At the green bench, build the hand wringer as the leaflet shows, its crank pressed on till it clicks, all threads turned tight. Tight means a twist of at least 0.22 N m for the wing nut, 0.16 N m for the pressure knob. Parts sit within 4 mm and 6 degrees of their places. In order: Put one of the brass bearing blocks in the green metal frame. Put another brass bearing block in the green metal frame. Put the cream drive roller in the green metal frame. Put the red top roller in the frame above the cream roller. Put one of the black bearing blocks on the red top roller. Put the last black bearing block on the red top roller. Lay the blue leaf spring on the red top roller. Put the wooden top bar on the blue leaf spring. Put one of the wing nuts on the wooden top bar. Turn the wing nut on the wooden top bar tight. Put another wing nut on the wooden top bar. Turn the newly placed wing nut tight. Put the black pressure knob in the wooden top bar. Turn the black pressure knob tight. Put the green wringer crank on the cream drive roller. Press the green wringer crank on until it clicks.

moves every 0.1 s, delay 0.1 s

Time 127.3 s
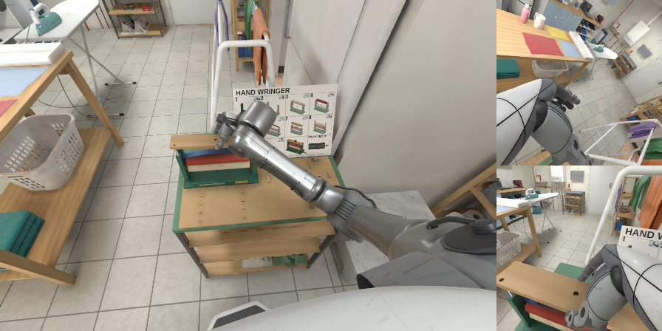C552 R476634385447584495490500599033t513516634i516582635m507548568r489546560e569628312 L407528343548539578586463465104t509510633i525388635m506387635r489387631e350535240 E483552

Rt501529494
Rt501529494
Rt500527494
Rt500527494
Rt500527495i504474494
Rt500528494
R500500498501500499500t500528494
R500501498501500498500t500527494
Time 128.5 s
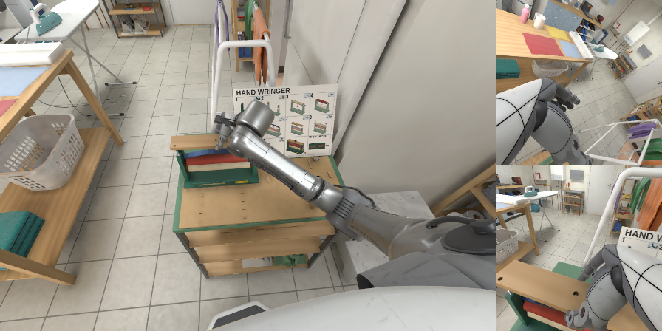C552 R477635385450587496490499600033t513516634i516582635m507548568r489546560e569628312 L407528343548539578586463465104t509510633i525388635m506387635r489387631e351535240 E483552

Rt499528494
R501499499t499528494
Rt499528494
Rt499528494i503473493
Rt499528494
Rt499528494
R501499499t500528494
R501499499500500499500t500528494
R501499499500501499500t499528494
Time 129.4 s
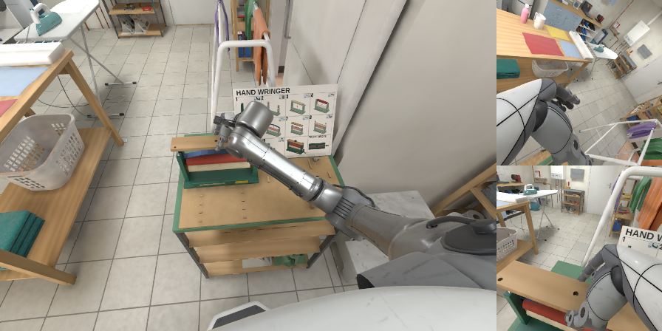C552 R477636385451587496490500600033t513516634i516582635m507548568r489546560e569628312 L407528343548539578586463465104t509510633i525388635m506387635r489387631e351535240 E483552

Rt499527494
R502500499t499528494
Rt499528494
Rt499528494
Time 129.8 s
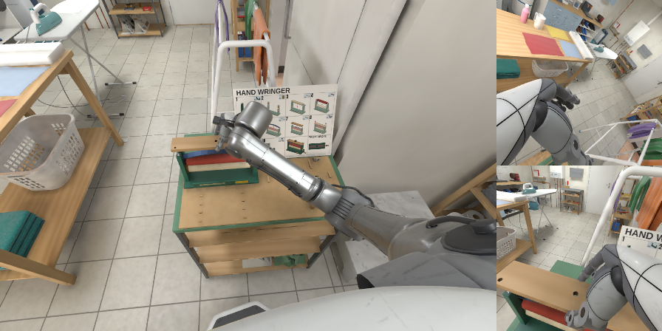C552 R477636385452588496491500600033t513516634i516582635m507548568r489546560e569628312 L407528343548539578586463465104t509510633i525388635m506387635r489387631e351535240 E483552

Rt499528494
Rt499528494
Rt499527494
Rt499527494
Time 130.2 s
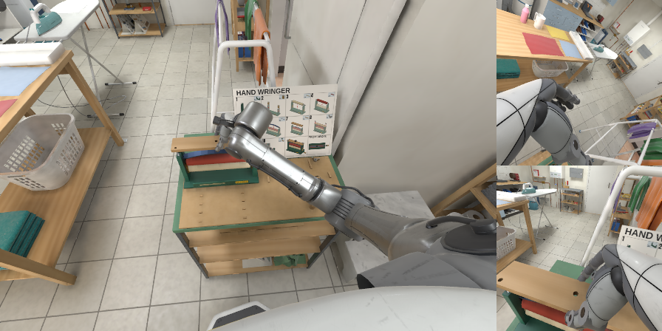C552 R477636385452588496491500600033t513516634i516582635m507548568r489546560e569628312 L407528343548539578586463465104t509510633i525388635m506387635r489387631e351535240 E483552

Rt499528494
Rt499528494
R501499500t499528494
R502501500500501500500t499528494
